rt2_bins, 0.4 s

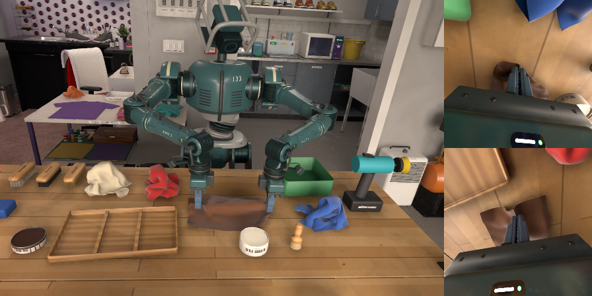R 555 -72 32, 0 -1 -100, -100 1 0, 2. L 544 159 17, -1 0 -100, 100 0 -1, 3. Base. Camera 1350 -55 604, -90 5 -43, 3 100 6

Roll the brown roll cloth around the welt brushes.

0 127 128 131 130 127 130 255 127 128 136 128 128 127 255 128 128 128
